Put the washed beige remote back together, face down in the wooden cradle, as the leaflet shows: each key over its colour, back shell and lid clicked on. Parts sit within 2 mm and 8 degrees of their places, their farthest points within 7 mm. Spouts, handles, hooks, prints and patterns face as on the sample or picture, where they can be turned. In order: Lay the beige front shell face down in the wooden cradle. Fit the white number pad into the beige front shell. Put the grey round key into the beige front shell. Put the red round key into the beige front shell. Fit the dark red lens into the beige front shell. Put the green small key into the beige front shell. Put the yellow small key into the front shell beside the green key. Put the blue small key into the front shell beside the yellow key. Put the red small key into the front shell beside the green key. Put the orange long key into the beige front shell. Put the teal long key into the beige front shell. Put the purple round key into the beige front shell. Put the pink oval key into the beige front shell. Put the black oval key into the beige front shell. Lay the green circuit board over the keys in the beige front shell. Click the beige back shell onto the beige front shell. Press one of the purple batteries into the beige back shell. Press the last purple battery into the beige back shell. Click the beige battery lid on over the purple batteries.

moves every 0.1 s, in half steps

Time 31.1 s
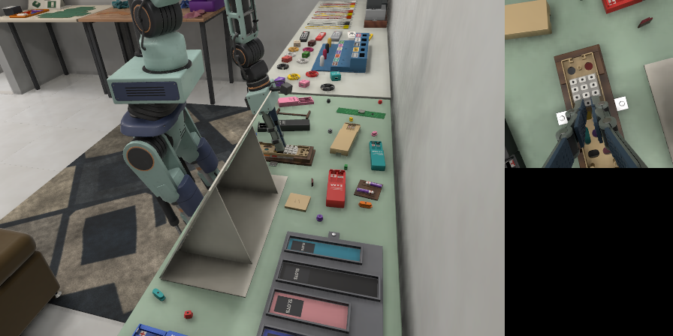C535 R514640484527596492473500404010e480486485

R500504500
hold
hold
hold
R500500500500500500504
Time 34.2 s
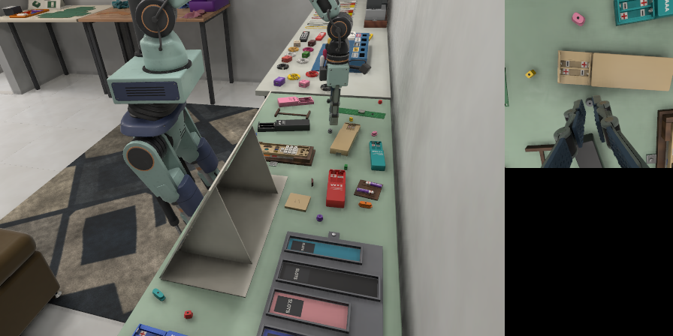C535 R559637515500600500489500401015e505499529

R500510500
R500512500
R500512500
R500514500
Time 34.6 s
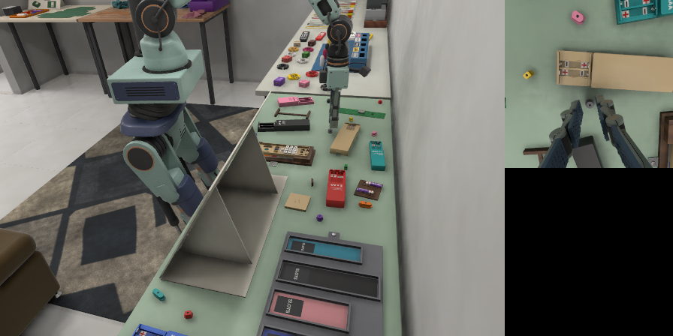C535 R559639515500600500489500401024e506501529

R500516500
R500516500
R500516500
R500514500
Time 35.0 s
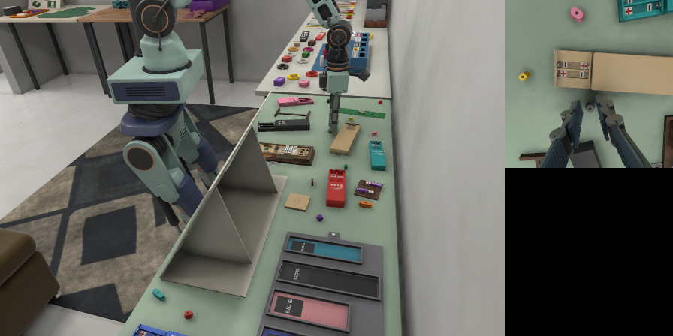C535 R559642515500600500489500401024e507503529

R500510500
R500506500
hold
hold
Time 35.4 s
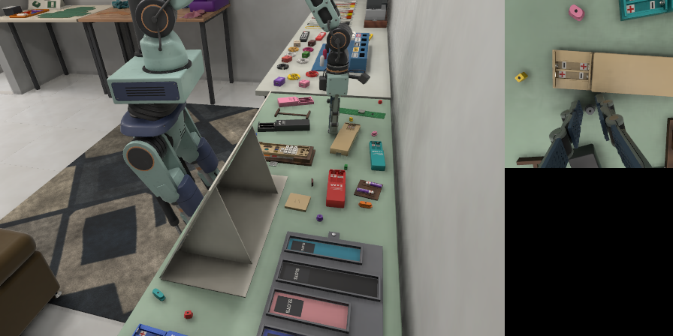C535 R559644515500600500489500401024e508504529

hold
R500500500500500500486
hold
hold
hold
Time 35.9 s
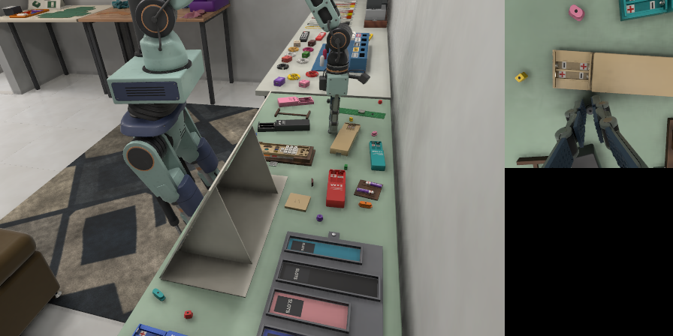C535 R559644515500600500489500401012e508504529

R500500500500500500497
R500500500500500500497
R500500500500500500497
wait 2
R500488500
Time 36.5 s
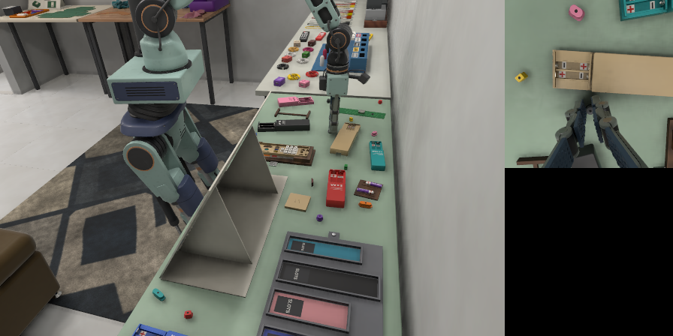C535 R559644515500600500489500401012e508504529

R500474500
R498458499
R497452497
R491452489500494500500
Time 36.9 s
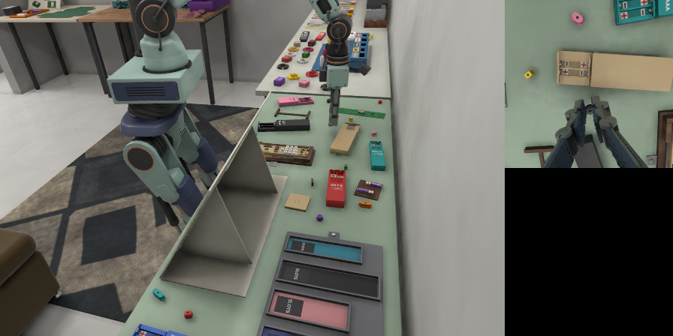C535 R559636515500600500489500401012e504499529

R480460477500486500500
R462478456500474500500
R446494437500464500500
R432500419500456500500
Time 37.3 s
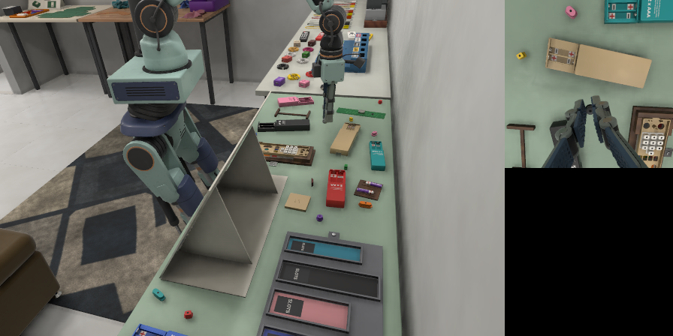C535 R551631506500600500507500400012e499492522

R428500413499452502500
R431502418499452502500e472482438
R440506429502458501500e476488445
R455512448502470501500e487498457
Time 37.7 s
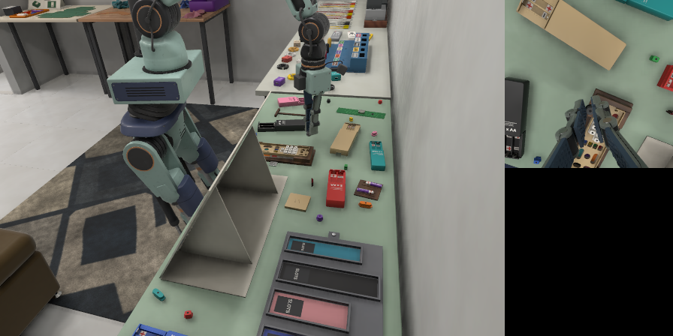C535 R536631488500600500541500409012e493487508

R472518468500482500500e497504470
R486522485499492502500e506510484
R495520496499498502500
R500516500
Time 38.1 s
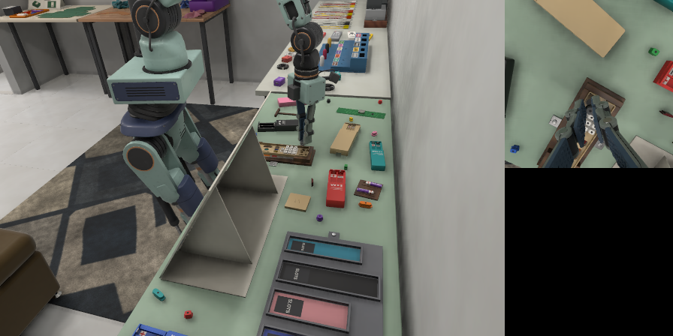C535 R533635484500600501548501412012e493489503

R502510501
R502506501
hold
hold
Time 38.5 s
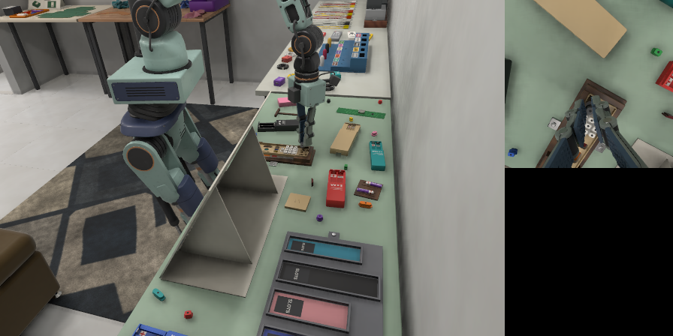C535 R533637484500600500548500412012e494490503

hold
R500506500
R500510500
R501510498
R501508498498498499500
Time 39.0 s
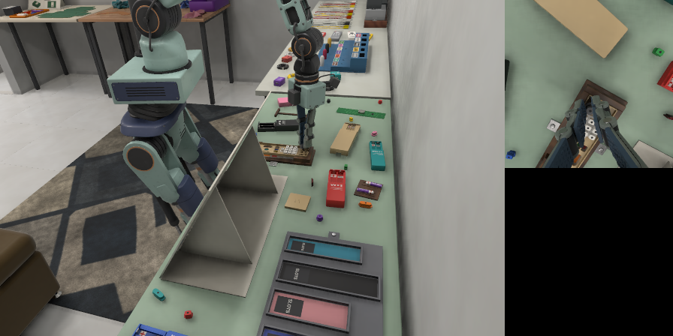C535 R533638484500600500548500412012e495491502

R500508500
R499506502500500500500
R500504500
R498504499
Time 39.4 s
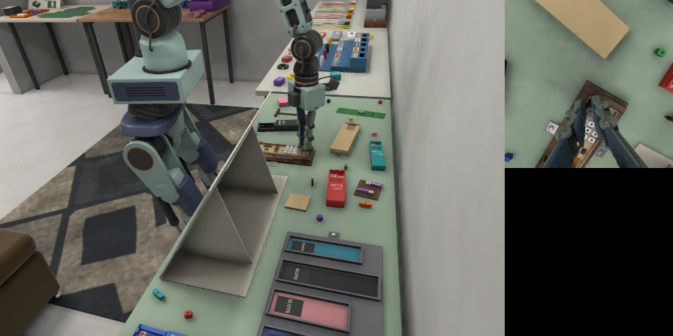C535 R533640484500600500549500413012e496492502

hold
hold
R500502500500500500505
hold
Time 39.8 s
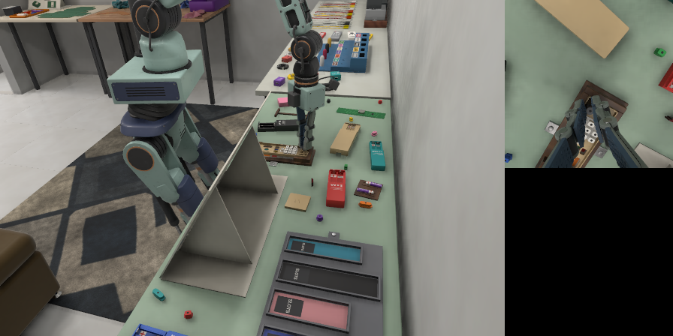C535 R533640484500600500549500413013e496492502

hold
hold
hold
hold
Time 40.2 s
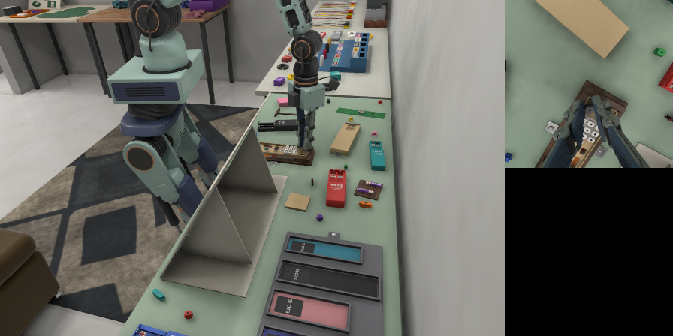C535 R533640484500600500549500413016e496492502

R500494500
R500484500
R502472501
R503468505
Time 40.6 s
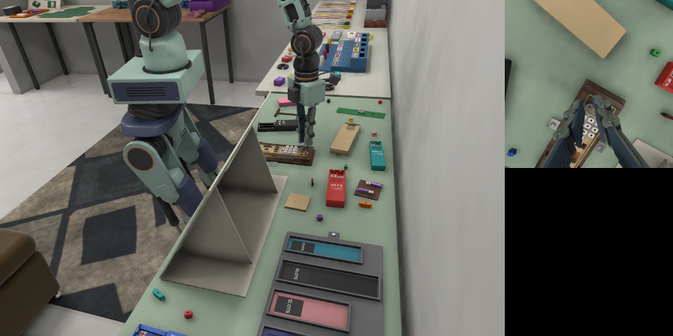C535 R533637484500600500549500413017e494490503

R515472516500502500500
R530478532501504498500
R553488555501508496500
R573496575500510494500
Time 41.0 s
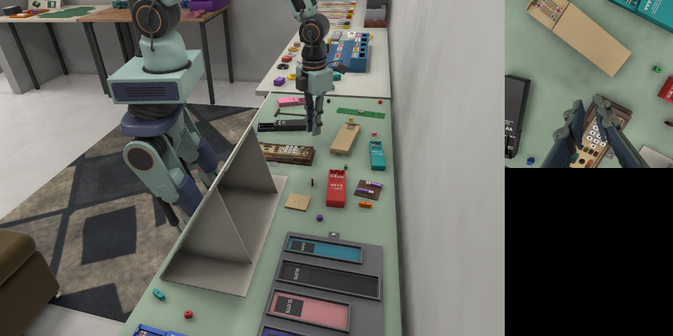C535 R542632493502600500545499410017e493488508

R582500588501510496500
R588500593502510494500
R588500593502512491500
R590500595502512491500
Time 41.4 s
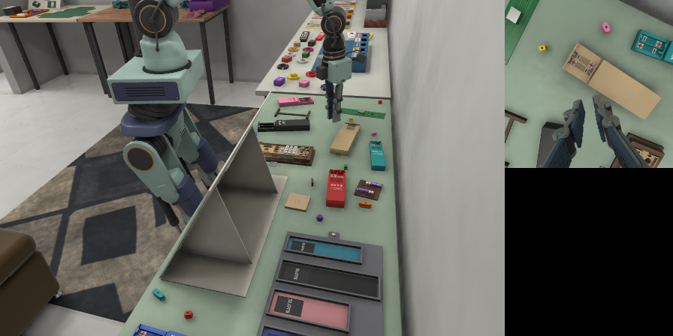C535 R561632513507600501537498407017e500493521

R590500595502512491500
R590500592504512493500
R588500593504510493500
R588500591502510491500
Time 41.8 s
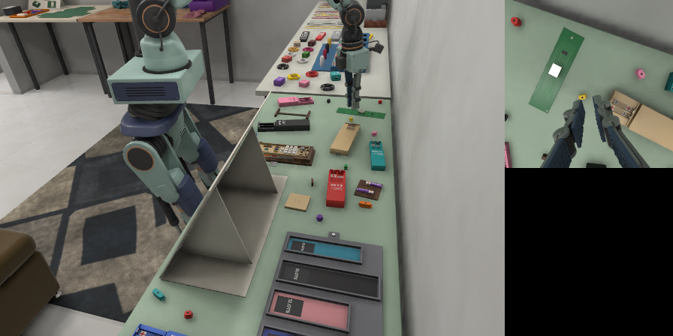C535 R581632534511599502529498404017e506502533

R590500595502512491500
R588500593504512493500
R591500593504512493500
R588502591502510491500
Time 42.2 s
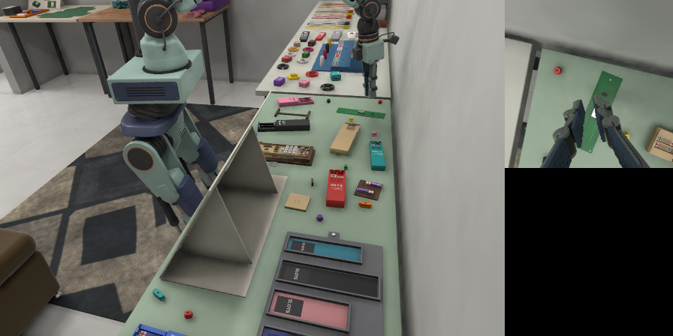C535 R600632554516599502520499402017e512517544

R576508580502508491500
R561512561504508493500
R541516538
R523516520503502497500
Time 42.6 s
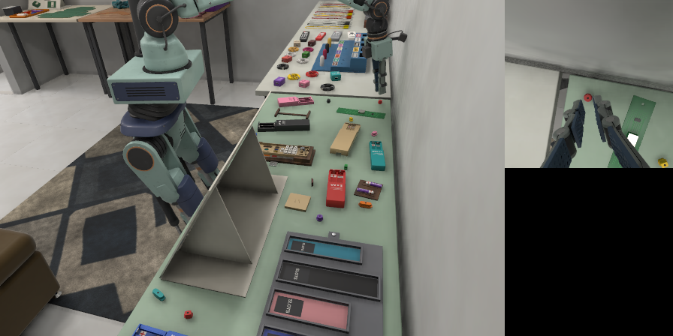C535 R611635566519598502515499401017e516535549

R509512505
R503508500
R501506498
hold
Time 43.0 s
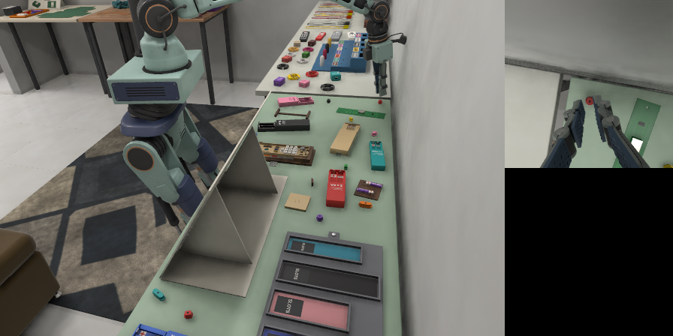C535 R612637566520598503515500401017e517538549

hold
hold
R502504501500500497507
R502508501
R502512501
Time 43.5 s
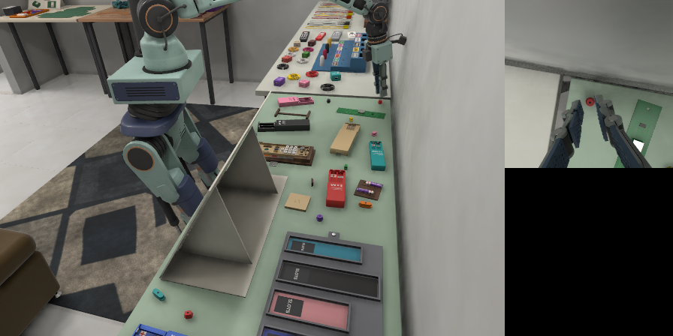C535 R612637566521598503515500401024e517537549

R503512500
R504514498
R504514501
R504516501
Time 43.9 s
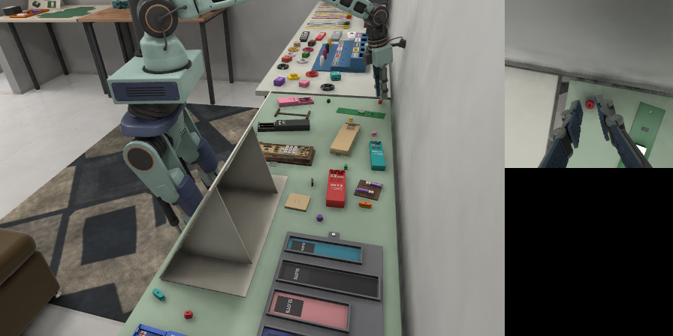C535 R613640566521598503515500401024e518541549

R503516500
R503512500500502500500
R503510500
R502506501
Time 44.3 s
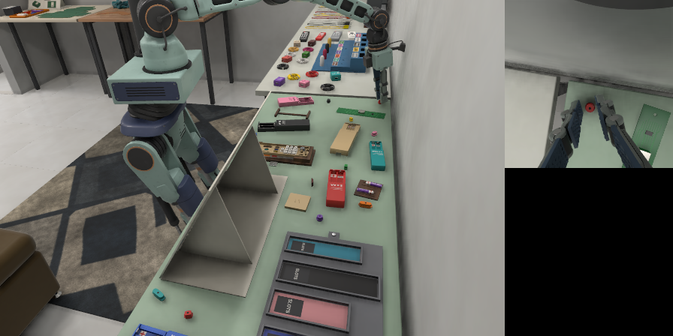C535 R613643566521598503514500401024e518544549

hold
R500500500
hold
R500500500500500500486
hold
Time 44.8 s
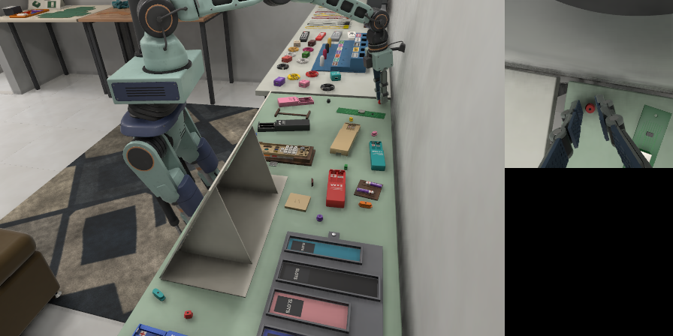C535 R614643566521598503514500401021e518545549

R500500500
hold
R500500500500500500497
hold
R500500500500500500497
R500500500500500500497
R500500500500500500497
R500498500
R500488500
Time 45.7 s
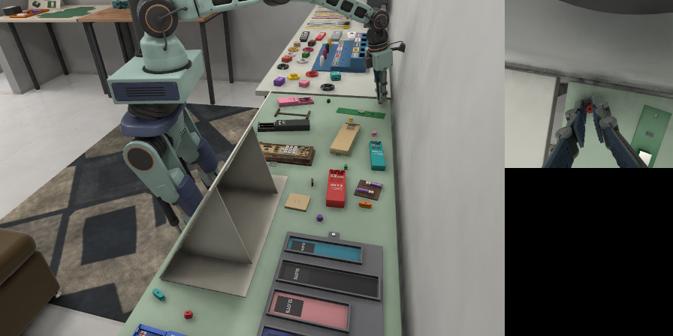C535 R614643566521598503514500401012e518545549

R500474500
R500458500
R497448497500498500500
R489450488500494500500
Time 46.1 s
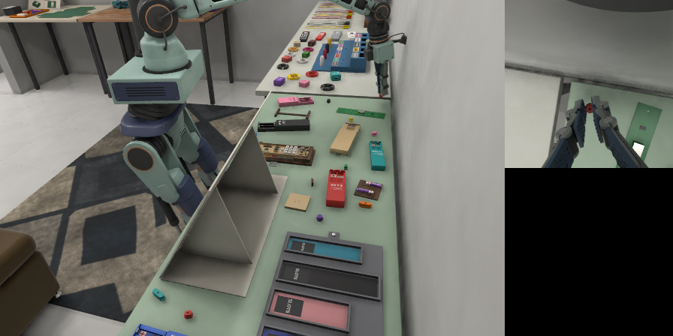C535 R614635566521598503515500401012e517538549

R477460475500490500500e488432495
R459480453499480502500e482420484
R439494436499470502500
R425500421502464501500
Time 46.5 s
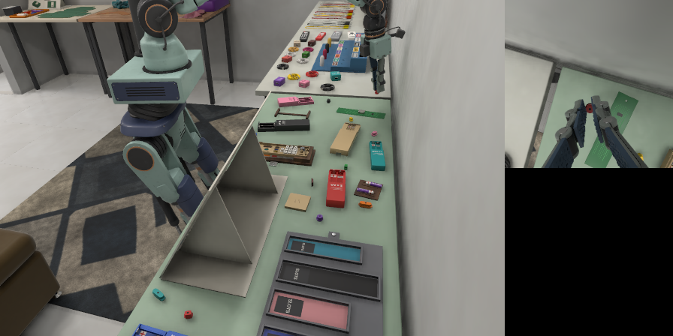C535 R605630557520598505529499404012e513520545

R419500413502462501500
R416500411500460500500
R415502412499460502500
R413502411499460502500
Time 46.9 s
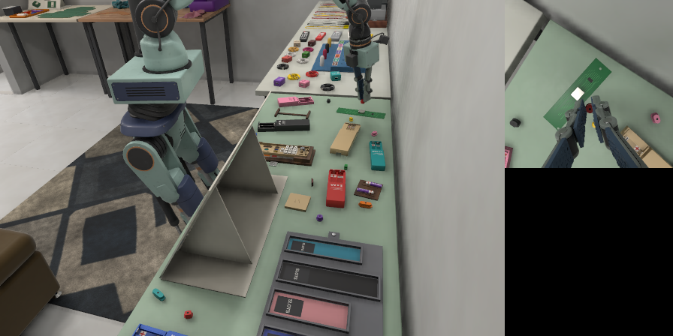C535 R587630538519598512556499417012e508503527

R416502411500460503500
R416502411500460503500
R416500411500460503500
R418500412499460502500
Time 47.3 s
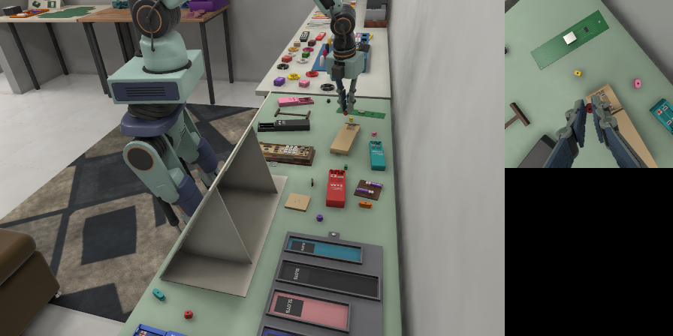C535 R570630521515598516576500435012e500496507

R418502412499460502500
R418502412500460503500
R416502411500460503500
R416500408500458500500e455490436
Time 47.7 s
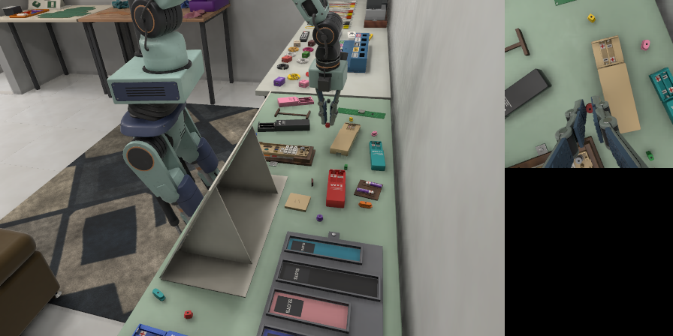C535 R550630499508598520593500464012e490492490

R418500412500460500500e455494442
R422504419500462503500
R433506428500468503500
R450512448499476502500
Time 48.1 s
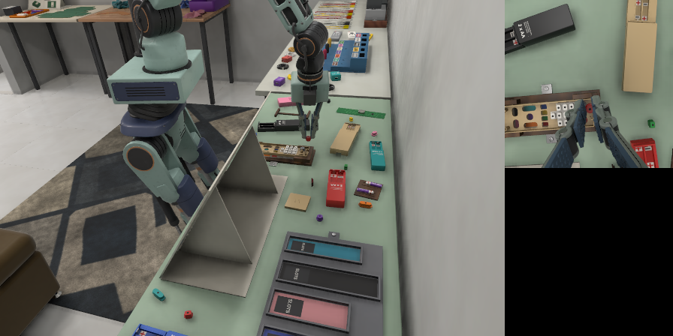C535 R533631481502598522600500491012e481491478

R470516468499486502500
R486520485499494502500
R495520493
R500516500
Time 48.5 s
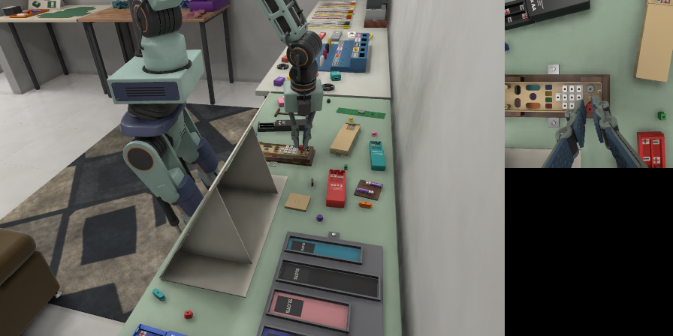C535 R529634477500598522600500498012e480494474

R502512501
hold
R500502500
hold
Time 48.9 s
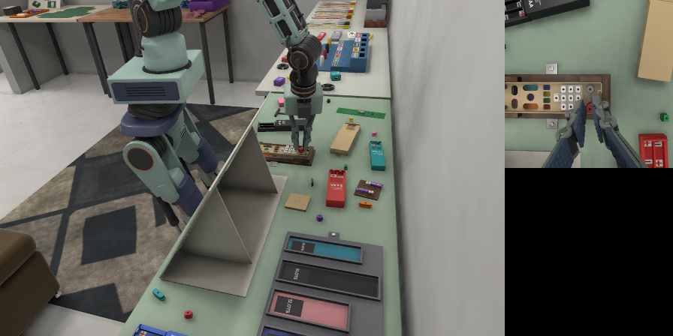C535 R529636477500598521600500498012e481495474

hold
R501504498500498500500
R501510498
R500510500
R500508500
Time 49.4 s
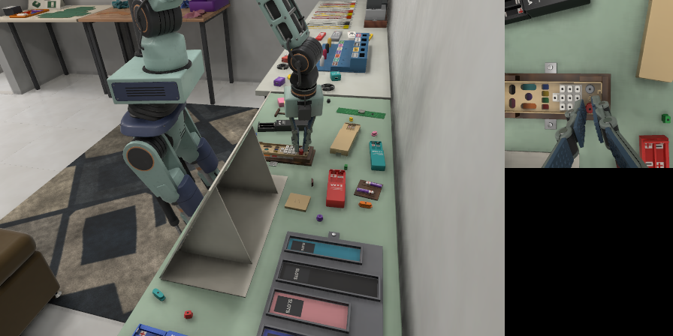C535 R529638477500598522600500499012e482496473

R500506500
R500506500
R500504500
R500502500
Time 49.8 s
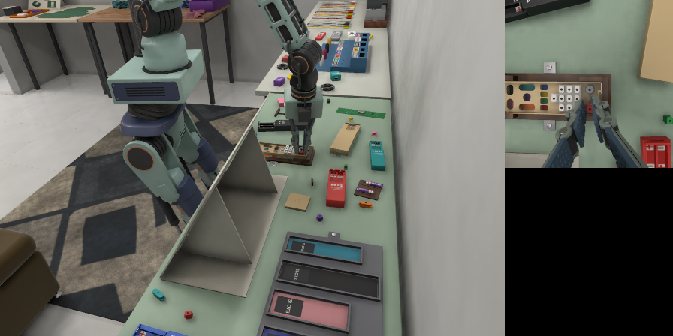C535 R529639477500598522600500499012e482497473

R500502500
hold
hold
hold
R500500500501500498505
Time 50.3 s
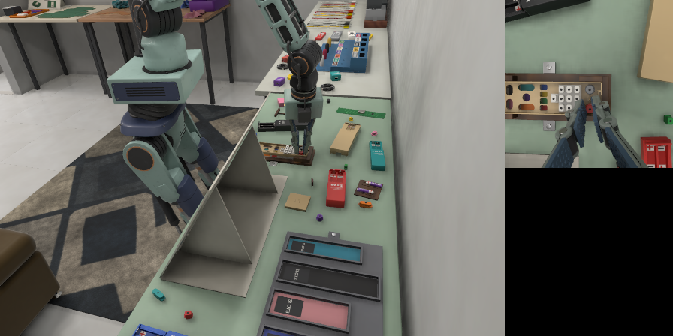C535 R529639477500598521600500499012e482497473

hold
hold
R500500500
hold
hold
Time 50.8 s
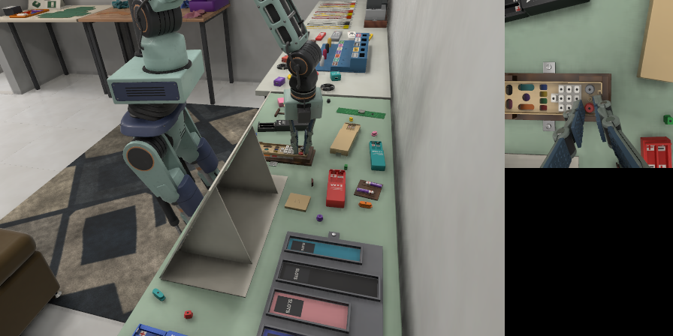C535 R529639477501598522600500499017e482497472

R500492500
R500482500
R500472500
R499466502
